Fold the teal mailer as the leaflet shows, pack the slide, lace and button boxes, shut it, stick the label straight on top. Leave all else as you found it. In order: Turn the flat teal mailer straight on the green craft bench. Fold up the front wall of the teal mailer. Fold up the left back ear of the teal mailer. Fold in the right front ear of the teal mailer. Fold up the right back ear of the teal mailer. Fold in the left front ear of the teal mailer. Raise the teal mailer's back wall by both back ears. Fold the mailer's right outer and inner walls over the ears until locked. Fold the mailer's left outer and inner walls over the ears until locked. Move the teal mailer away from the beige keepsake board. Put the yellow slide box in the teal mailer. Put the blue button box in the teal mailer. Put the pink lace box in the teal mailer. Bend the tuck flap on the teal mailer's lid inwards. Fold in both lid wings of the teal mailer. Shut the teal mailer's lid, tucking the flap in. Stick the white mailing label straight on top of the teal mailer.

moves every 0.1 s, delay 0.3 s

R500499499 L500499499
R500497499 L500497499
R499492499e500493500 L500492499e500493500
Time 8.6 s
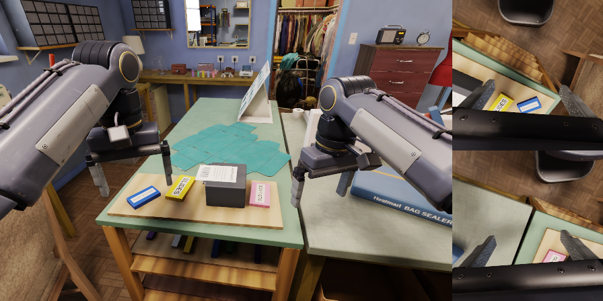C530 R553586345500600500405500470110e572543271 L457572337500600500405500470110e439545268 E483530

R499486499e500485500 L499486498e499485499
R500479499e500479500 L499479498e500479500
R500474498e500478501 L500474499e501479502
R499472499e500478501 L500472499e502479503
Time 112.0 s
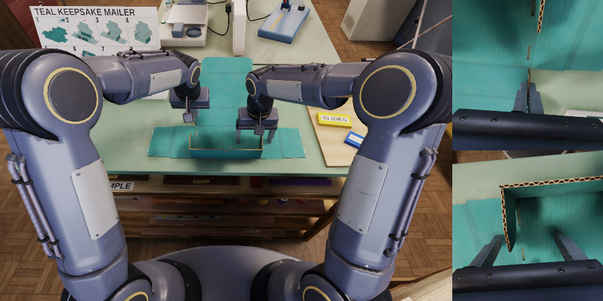C555 R524644363500600500400500499090e557545304 L475633381500594534400500500002e450541297 E500554

R504498506495500500500 L500501492517500500500
R507489513490500500460 L500502492515500500500
R508483518486501500500 L501500494510500500500
R508483517484500500500
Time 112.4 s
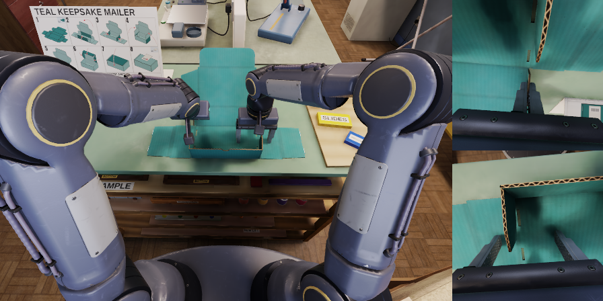C555 R523644363500600500400500500090e557545305 L475633379499581559400499500002e457536287 E500554

R505490511489500500460 L499500500501500500500
R502496504495500500461
hold
R500499499500500500466
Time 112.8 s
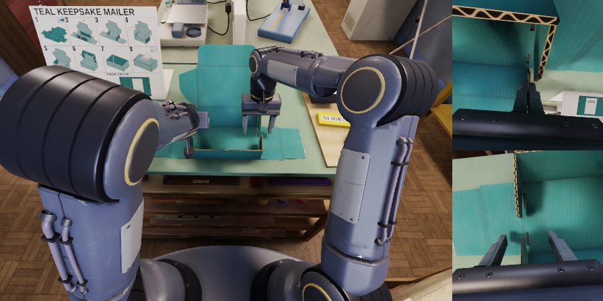C555 R526638369500598481400500500063e555552313 L475633376499571570400499500002e473536279 E500554

hold
hold
hold
hold
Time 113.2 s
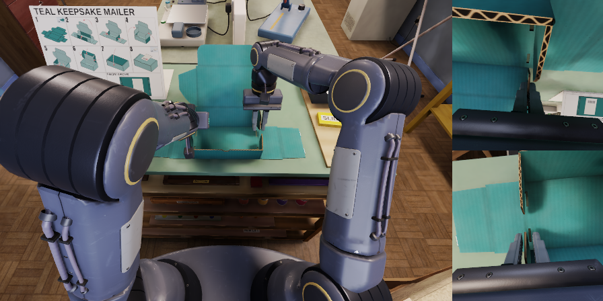C555 R527638370500597477400500500017e555554315 L475633376500571570400500500002e473536279 E500554

hold
L500500499501500500518
hold
R500500499
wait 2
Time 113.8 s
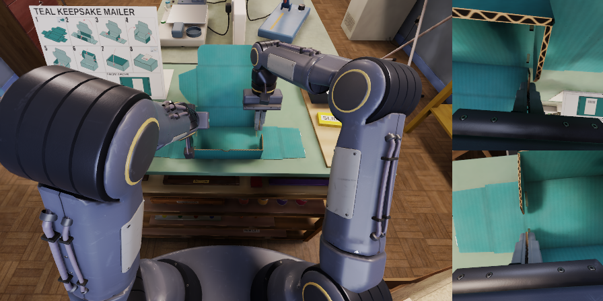C555 R527638370500597477400500500002e555554315 L475633376500571570400500500002e474536279 E500554

hold
R500501499503500500500 L500500497499500500500
R500502497509500500500 L500503492497500500500
R500504496514500500500 L500504488496500500500
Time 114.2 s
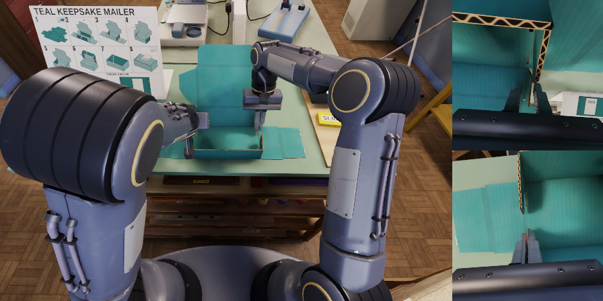C555 R527637370500597477400500500002e555555315 L475633376500571570400500500020e475536279 E500554

R499505496516500500500 L500505486495500500500
R499505496517500499500 L499506486494500500500
R499505497516500499500 L499507487494500500500
R500505497516500499500 L500507488495500500500
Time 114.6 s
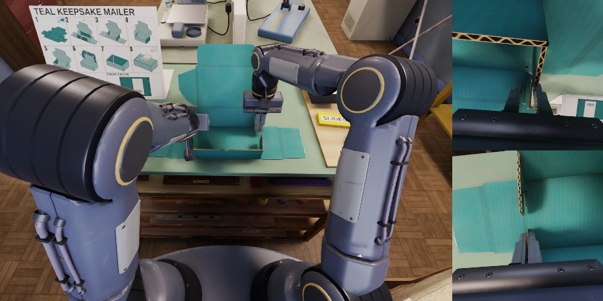C555 R527638369500599487400500500002e557550311 L475634373500573568400500500020e472535278 E500554

R500505498516499499500 L500509492
R500505497516499499500 L500510497499500500497
R500505498516500499500 L500508502
R500504498513500500500 L500505505
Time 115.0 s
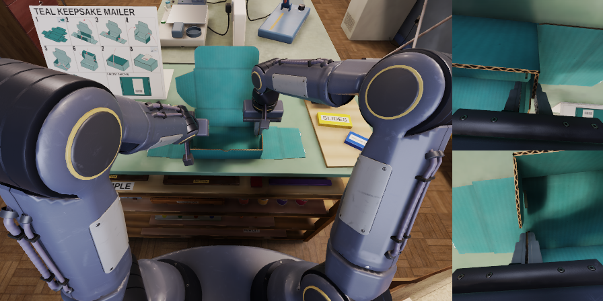C555 R527641368500599511400500501002e558543302 L475637368500579562400500500020e465534279 E500554

R500502499507500500500 L500504507
L499505508
L499505508
L499504506
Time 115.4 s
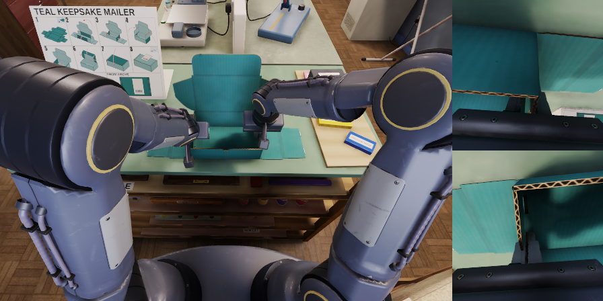C555 R527643368500595532400500500002e557539295 L475641369500579561400500500017e467535282 E500554

L500502503
hold
L500502502501500500483
hold
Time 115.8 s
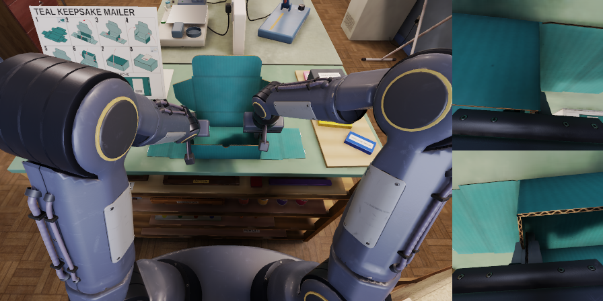C555 R527643368500595533400500501002e557539295 L475642372500580561400500500017e467536285 E500554

L499502501
hold
hold
hold
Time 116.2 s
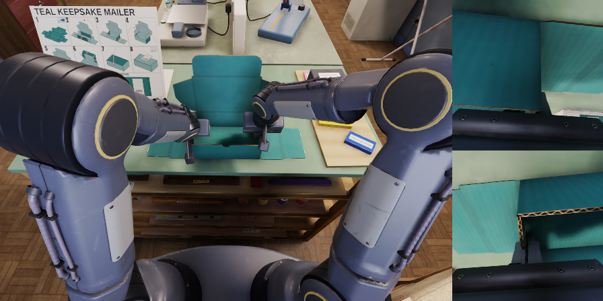C555 R527643368500595533400500501002e557539295 L475642372500580560400500500017e467537286 E500554

hold
hold
R499500500502499500518
L499502501502500500500
hold
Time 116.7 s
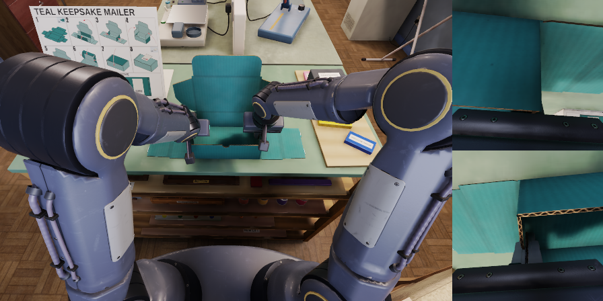C555 R527643368500595533400500501002e557539295 L475642372500580560400500500002e467537286 E500554

hold
hold
hold
R502493497
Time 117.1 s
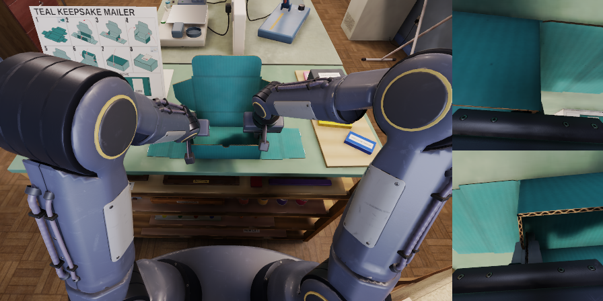C555 R527643368500594533400500500008e557539295 L475642372500580560400500500002e466537286 E500554

R502476491
R501459485
R501453482
R508463486499500502495
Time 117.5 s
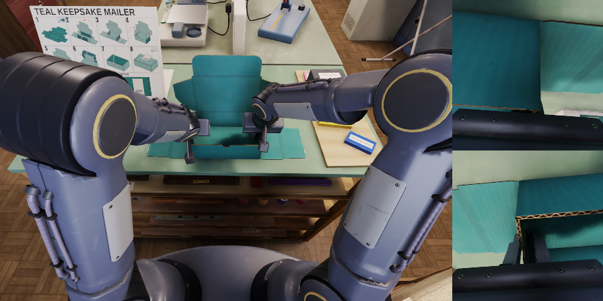C555 R527642367500594534400500500020e557539294 L475642372500580560400500500002e466537286 E500554

R523480493497500508500
R537495499496500513491
R544501502496499516500
R545501503496498516488
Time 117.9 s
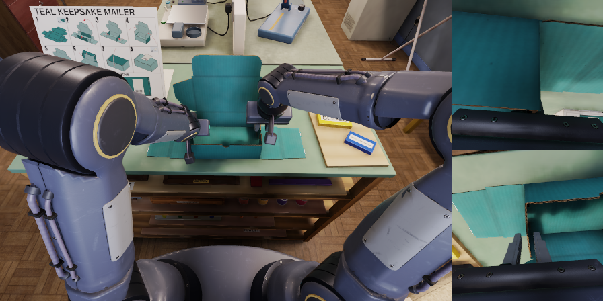C555 R529625362498594534400499499020e565534282 L475642372500580560400500500002e466537286 E500554

R545501503496499516500
R545502503496499516494
R544502503496499516500
R538504503496499514500 L500502501502500498500
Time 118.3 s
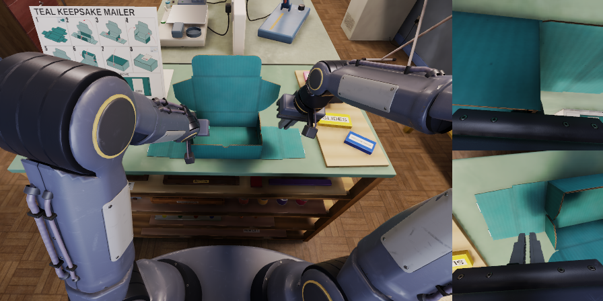C555 R545625362478594528403478499006e576536278 L475642372500580560400500500002e466537286 E500554

R527510502498499511500 L499502501501500493500
R512518500499499507500 L499502501501500487500
R501523499499500504500 L498502501501500485500
R493523500500500503500 L498501501502500487500
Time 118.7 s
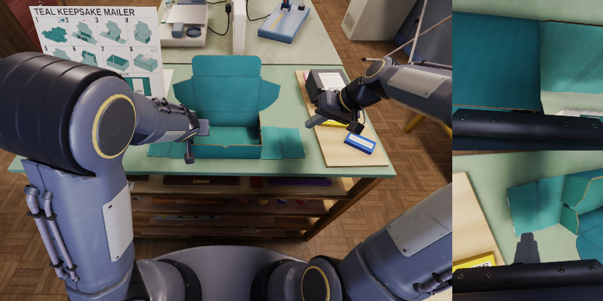C555 R562625364459588523409458500000e584539281 L475642372500580560400500500002e466537286 E500554

R485518500
R480513499
R478510499
R480508499 L499502501501500501500
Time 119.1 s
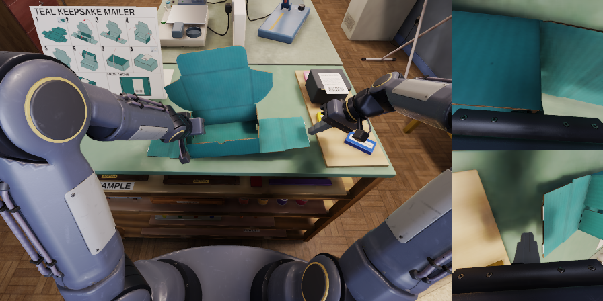C555 R566634364450584520414448500000e587543287 L474642372515578560402519500002e452536288 E500554

R485504499 L500502501502500506500
R491500499 L500502501502500512500
R493498499 L501502501502500514500
R494498499 L501502501502500512500
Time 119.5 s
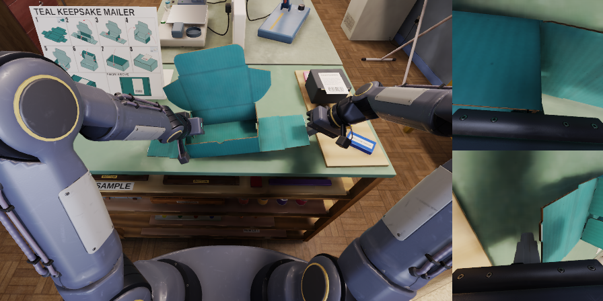C555 R558640364449584521414448500000e586544289 L474642372515578560402519500002e451536288 E500554

hold
L500502501501500503500
hold
hold
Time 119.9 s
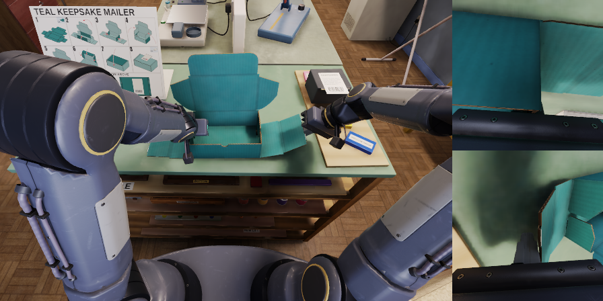C555 R555640364449584521414448500000e585544289 L475642372502580561400502500002e465536286 E500554

hold
R493497500500500500514
R486494500500500500540
R482490501502501500540
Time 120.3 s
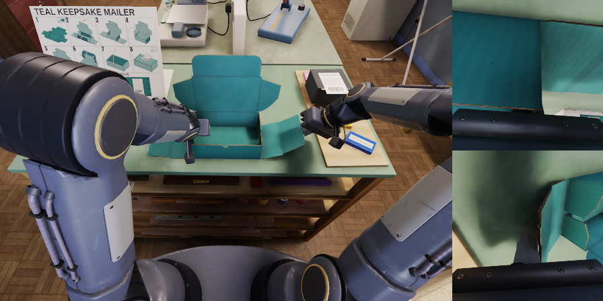C555 R555640364449584521414448500000e585544289 L475642372500580560400500500002e466537286 E500554

R483486503506503499540
R485484506510506499540
R487484509513508500532
R486485511515509500500
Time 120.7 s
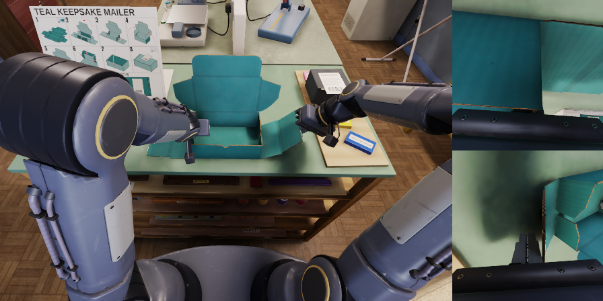C555 R550637365450583523414448500009e584543289 L475642372500580560400500500002e466537286 E500554

R484486511516509500500
R478486511516509500500
R474486510516510500500 L499502500
R471492506510506500500
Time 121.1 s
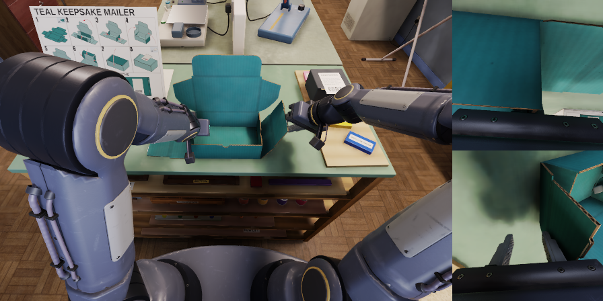C555 R545631368453578541414448500048e582539282 L475642373500580560400500500002e466537286 E500554

R470498502
R467501499500500497500
R466502497499499494500 L503502500
R473504498499498490500
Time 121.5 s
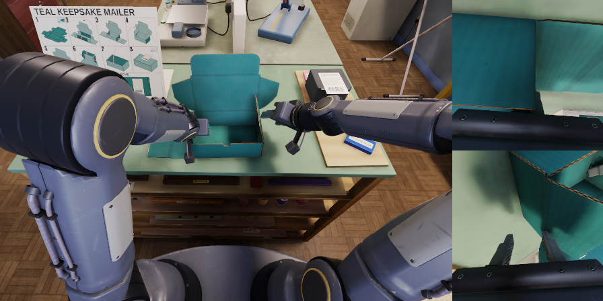C555 R534627372460568562414449501047e581538279 L474642373500580560400501499002e466537286 E500554

R486505499499498487500
R494506500499499485500
R497508499499500483500
R498511499500500481500
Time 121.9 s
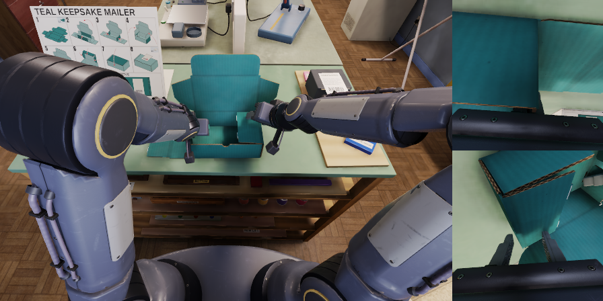C555 R524628372467572562409458500048e568535282 L474642373499580560400500499002e467537286 E500554

R499512499500500482500
R500512500499500483500
R501512502499500485500
R503512503499500487495
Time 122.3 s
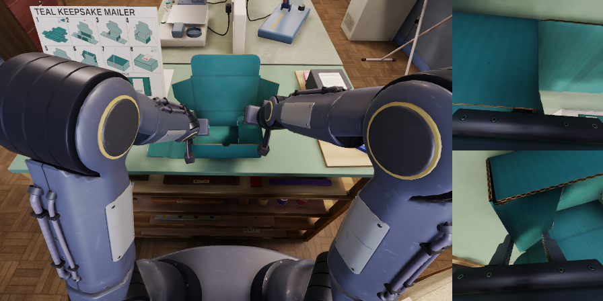C555 R523630372483577562403478500049e545533279 L474642373499580560400500499002e467537286 E500554

R505513501499500490500
R507512500499500491490
R507509499500500492500
R506508499500500493488
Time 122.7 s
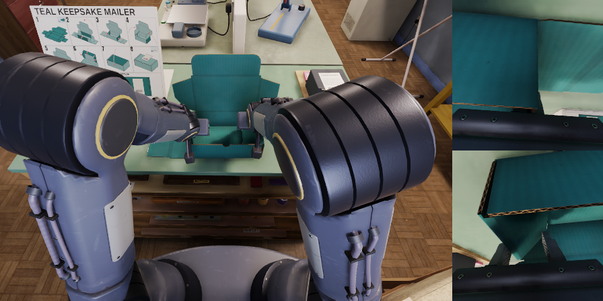C555 R523635373501579562400501500048e525537277 L474642373499580560400500499002e467537286 E500554

R507504499500500497500
R505504499499500501490
R506504499499501503490
R505505499499501504490
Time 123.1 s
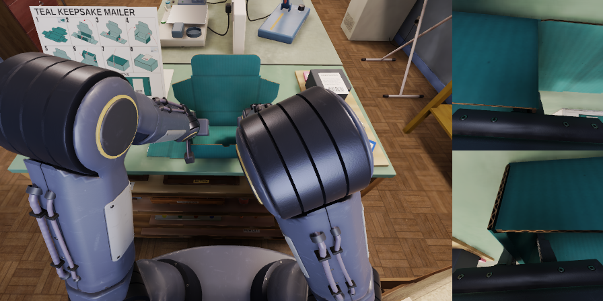C555 R525638373508578562401510500029e518540278 L474642373499580560400500499002e467537286 E500554

R504504499499501504490
R502504499499501503493
R501503499499501501495
hold
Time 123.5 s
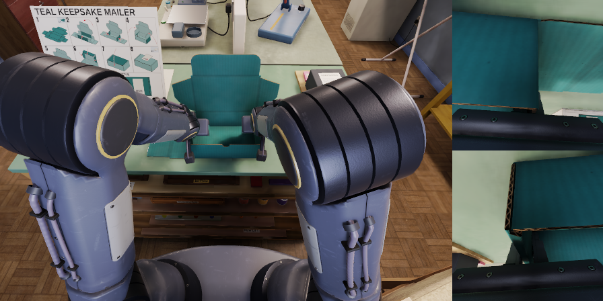C555 R527637373501578562400502499010e526537280 L474642373499580560400500499002e467537286 E500554

hold
R501507499499501500509
R501510499
R501514499
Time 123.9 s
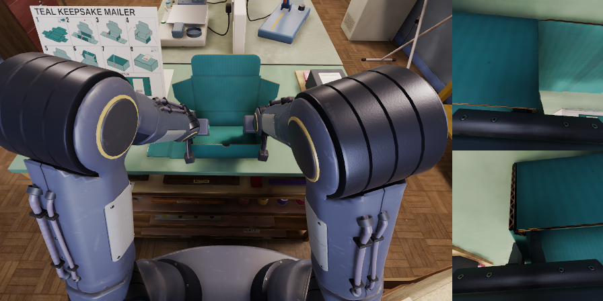C555 R527638373499579562400500499009e529537281 L474642373499580560400500499002e467537286 E500554

R501518499
R501518499500501500509
R501517499
R501517500
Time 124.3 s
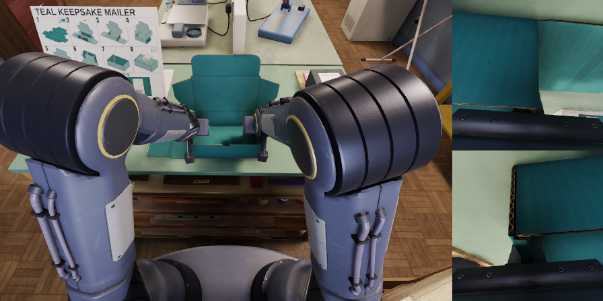C555 R527639373499579562400500499010e529537282 L474642373499580560400500499002e467537286 E500554

R501519501
R501519501
hold
hold
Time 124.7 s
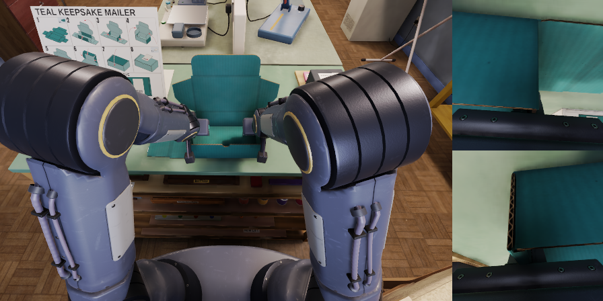C555 R527641373500580559400500499010e529538284 L474642373499580560400500499002e467537287 E500554

R501509502504501500490
R502501502 L502502500501501500518
R501499502
R501499502 L502502500
hold
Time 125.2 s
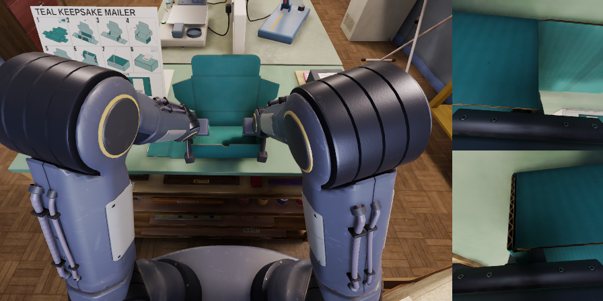C555 R527641373500581558400500500010e529538284 L474642373499580560400500499002e467537287 E500554

hold
hold
L500499499
L500483493497500500500
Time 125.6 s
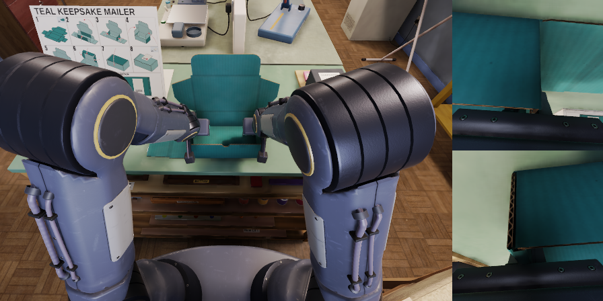C555 R527640372500580560400500500009e529537283 L475642373500580560400500500019e466537286 E500554

L500463485493500500500
L496454482492500500500
L492459484491500498495
L480475490490501493500
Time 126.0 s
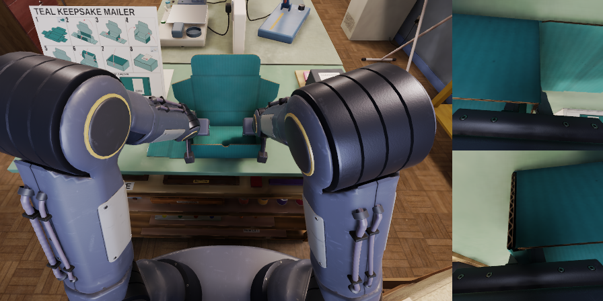C555 R527641372500580560400500500009e528537283 L475640371500581559400500500020e462535284 E500554

L466492495490502488491
L458500498491502485500
L457502499491503485497
L457502499491503485500
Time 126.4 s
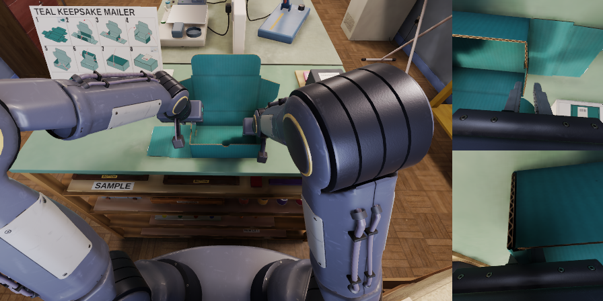C555 R527640373500580560400500500009e528537283 L471624365504588547400504500015e441533276 E500554

L457502499491503485494
L457502499491502485500
R501501500502500501500 L460503498491502486500
R501501500502500506500 L469508498493502488500
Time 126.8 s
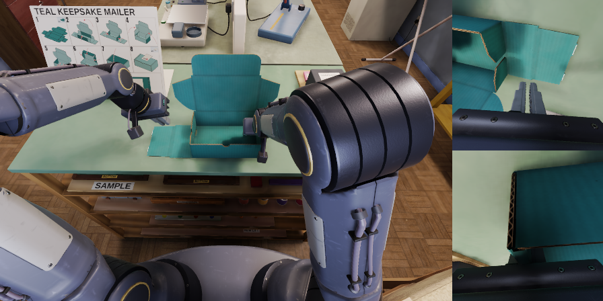C555 R527641373500580560400500500009e529537283 L453625365525590534404526502006e428535275 E500554

R502501500502500511500 L482515499496502491500
R503501500502501514500 L494521499498501494500
R503501500502501514500 L504524499499500497500
R502500500502501509500 L513521499
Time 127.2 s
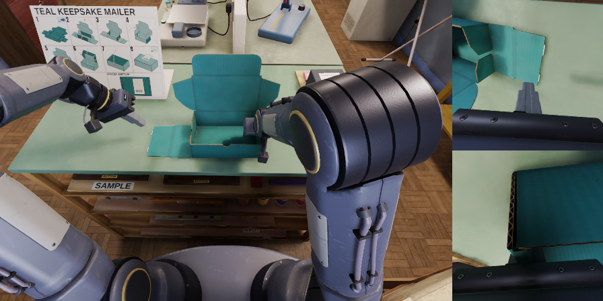C555 R528641373497580560400497499009e532537284 L437626364545587523411546500000e422540282 E500554

R501500500502500504500 L519516499
L521511499500500500500
R500501500502500500500 L522510499
R500502500502501494500 L516506499
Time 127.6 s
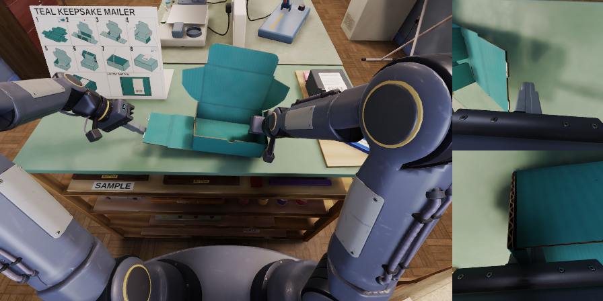C555 R528641373485579560402481500009e549535287 L436635364550584521414551500000e419543287 E500554

R499502500502501489500 L510501499
R498502500502500486500 L507498499
R498501500502500487500 L507497499
R499501500502500491500 L505498499
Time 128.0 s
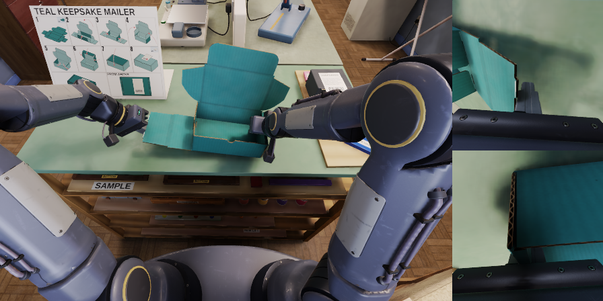C555 R528641372486579560402482500009e547535287 L445640364550584520414551500000e420544289 E500554

hold
hold
hold
hold
